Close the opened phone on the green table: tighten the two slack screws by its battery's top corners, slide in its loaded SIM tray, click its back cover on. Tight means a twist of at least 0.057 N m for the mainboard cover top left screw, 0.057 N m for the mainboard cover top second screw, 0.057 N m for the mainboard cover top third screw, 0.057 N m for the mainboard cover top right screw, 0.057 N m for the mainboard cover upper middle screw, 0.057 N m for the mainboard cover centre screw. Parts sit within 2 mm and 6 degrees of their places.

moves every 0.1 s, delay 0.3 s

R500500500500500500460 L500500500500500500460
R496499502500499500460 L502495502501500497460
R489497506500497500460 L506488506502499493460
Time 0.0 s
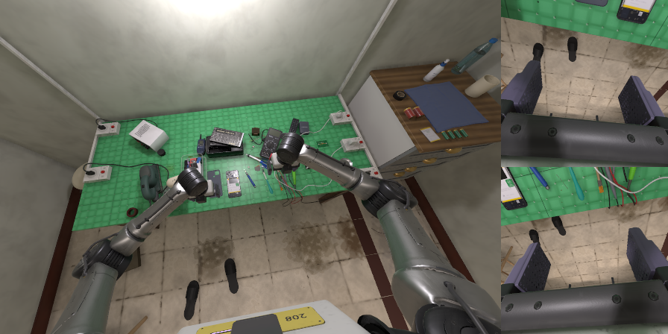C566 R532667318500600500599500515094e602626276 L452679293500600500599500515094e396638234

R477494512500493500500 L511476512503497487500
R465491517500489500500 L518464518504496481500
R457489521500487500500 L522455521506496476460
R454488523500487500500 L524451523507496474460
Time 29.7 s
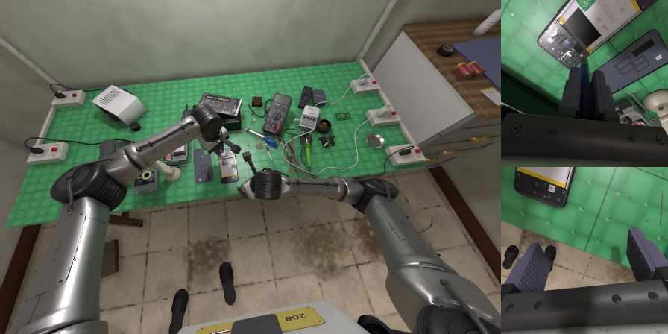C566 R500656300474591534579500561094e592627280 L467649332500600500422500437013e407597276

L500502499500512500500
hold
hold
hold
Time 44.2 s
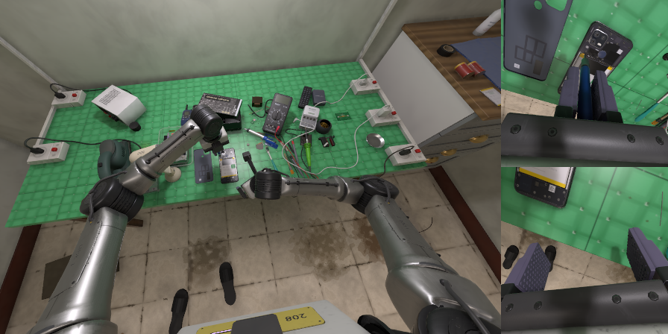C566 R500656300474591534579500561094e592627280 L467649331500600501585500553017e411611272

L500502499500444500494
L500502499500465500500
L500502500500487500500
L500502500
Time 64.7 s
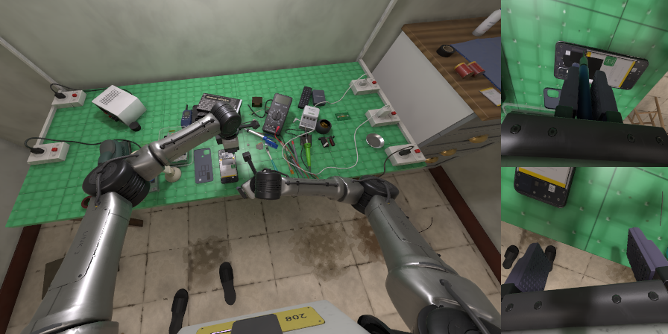C566 R500657300474591534579500561094e592627280 L481649334500600500530500405016e420600280

L501502499500441500500
L500502499500441500500e503510497
L500502500500441500500
L500502500500441500500
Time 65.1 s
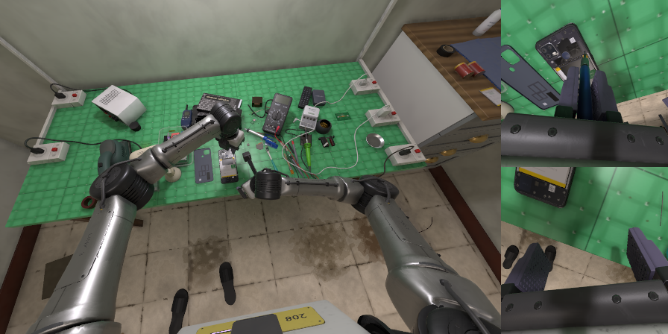C566 R500656300474591534579500561094e592627280 L481649334500600500593500462016e420604279

L500502499500441500500
L500502499500441500500e506513495
L501502499500441500500
L500502500500442500497
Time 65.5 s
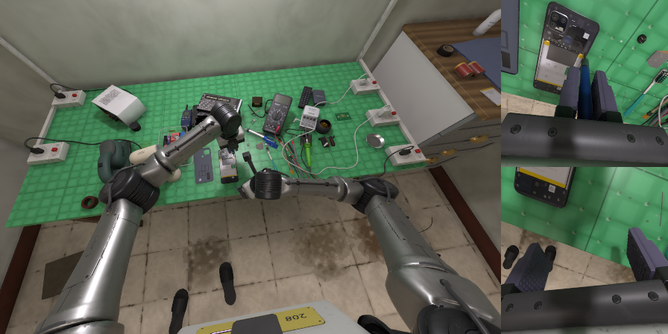C566 R500656300474591534579500561094e592627280 L481649334500600500588500547016e422608277

L500502500500458500500e505509496
L500502499500481500500
hold
L500502499500500500497
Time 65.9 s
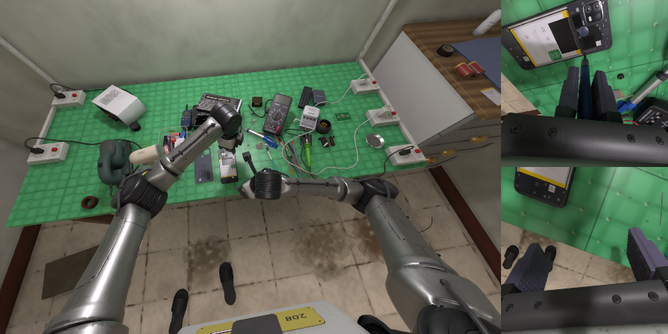C566 R500656300474591534579500561094e592627280 L481649334500600500523500597016e425614275

hold
hold
L500502499499517500500
L500502499499541500500
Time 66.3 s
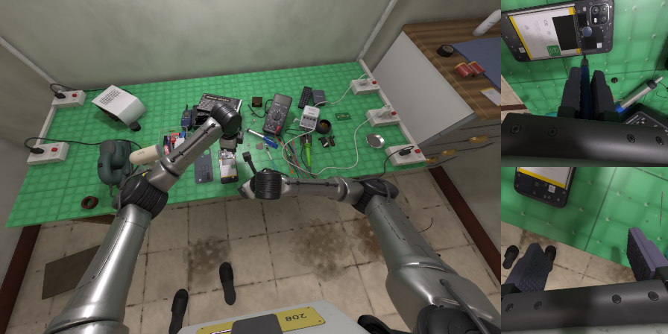C566 R500656300474591534579500561094e592627280 L481649334500600501515499599013e426615275

L500502499500554500500
L500502499500558500500e492486505
L500502499499559500500
L500502499499559500500
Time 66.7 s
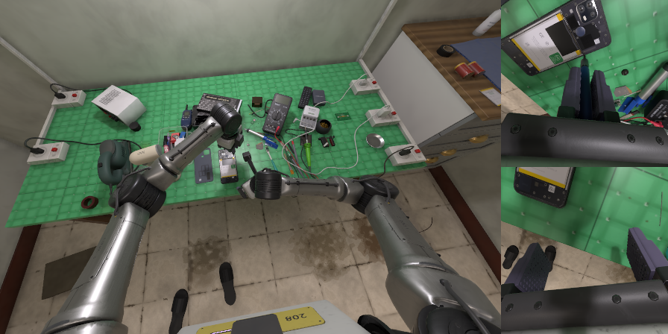C566 R500656300474590534579500561094e592627280 L481649334500600501552500585013e425613276

L500502499500558500500
L499502499500558500500
L499502499500558500500e495488504
L500502499500558501500
